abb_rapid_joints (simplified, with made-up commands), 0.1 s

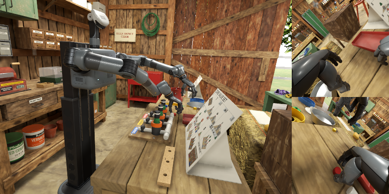R joints 89 3 -104 71 53 -43 78, 550 254 27, 0 0 -100, 83 56 0, 36, tips 17 21 124, 26 72 125, 6 74 125, -13 40 66. L joints 34 87 -42 103 75 -45 20, 610 414 129, -1 1 -100, -99 17 1, 70, tips 17 -3 124, 27 -90 125, 6 -90 125, -13 -40 67. Torso joints 670. Base. Camera 784 -913 431, -36 90 -25, 92 38 4
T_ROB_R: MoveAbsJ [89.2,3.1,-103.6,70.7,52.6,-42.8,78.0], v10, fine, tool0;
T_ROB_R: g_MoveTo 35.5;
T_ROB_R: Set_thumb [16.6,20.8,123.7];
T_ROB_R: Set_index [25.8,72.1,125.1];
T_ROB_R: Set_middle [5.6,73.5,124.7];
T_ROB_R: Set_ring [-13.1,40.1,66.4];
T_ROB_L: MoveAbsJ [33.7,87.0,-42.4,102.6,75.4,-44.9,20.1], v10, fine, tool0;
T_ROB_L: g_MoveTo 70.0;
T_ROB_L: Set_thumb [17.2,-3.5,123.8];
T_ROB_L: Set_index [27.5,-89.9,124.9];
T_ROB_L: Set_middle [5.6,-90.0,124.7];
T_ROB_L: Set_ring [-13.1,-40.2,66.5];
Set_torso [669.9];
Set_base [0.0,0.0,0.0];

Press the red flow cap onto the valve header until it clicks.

T_ROB_R: MoveAbsJ [88.1,2.6,-104.0,70.0,51.6,-42.4,78.6], v60, fine, tool0;
T_ROB_R: g_MoveTo 26.8;
T_ROB_R: Set_thumb [16.6,25.3,123.7];
T_ROB_R: Set_index [24.8,65.2,124.6];
T_ROB_R: Set_middle [5.6,68.1,124.6];
T_ROB_R: Set_ring [-13.4,40.8,65.9];
T_ROB_L: g_MoveTo 70.1;
T_ROB_L: Set_thumb [17.4,-3.6,123.8];
T_ROB_L: Set_index [27.6,-90.3,124.7];
T_ROB_L: Set_middle [5.6,-90.7,124.8];
T_ROB_L: Set_ring [-13.2,-40.2,66.6];
